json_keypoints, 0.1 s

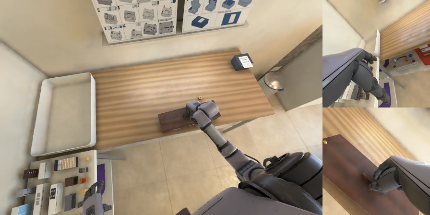R 366 -348 899, -15 6 -99, 98 -13 -16, 10, tips 19 31 126, 21 57 123, 5 55 121, -11 40 66, -27 38 60. L 224 271 1000, 12 0 -99, -99 0 -12, 96, tips 15 12 123, 26 -105 124, 5 -106 125, -16 -106 122, -40 -102 103. Base. Head -31 68. Camera 209 -30 1731, 33 -20 -92, -52 -85 0
{"right": {"points": [384.4, -355.5, 1017.1, 351.3, -345.9, 901.2, 380.2, -349.7, 896.4], "thumb": [18.8, 31.4, 126.5], "index": [21.4, 56.8, 122.8], "middle": [5.0, 55.0, 121.0], "ring": [-11.3, 40.0, 66.2], "little": [-27.1, 37.7, 59.6]}, "left": {"points": [208.9, 271.0, 1119.4, 166.2, 271.2, 993.1, 281.3, 271.0, 1007.5], "thumb": [15.0, 12.0, 123.1], "index": [25.9, -105.4, 124.4], "middle": [5.0, -106.2, 125.3], "ring": [-16.1, -106.3, 121.7], "little": [-39.7, -102.0, 103.2]}, "base": [0.0, 0.0, 0.000], "head": [-0.548, 1.179]}

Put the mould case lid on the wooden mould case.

{"right": {"points": [384.3, -355.4, 1012.1, 356.0, -346.6, 895.4, 375.6, -349.1, 892.1], "thumb": [20.3, 58.4, 117.4], "index": [20.6, 43.7, 116.8], "middle": [5.0, 43.5, 114.0], "ring": [-11.5, 40.0, 66.0], "little": [-27.3, 37.5, 58.9]}, "left": {"points": [209.2, 270.9, 1119.6, 166.5, 271.1, 993.3, 281.6, 270.9, 1007.7]}, "base": [0.2, -0.1, 0.000], "head": [-0.545, 1.179]}
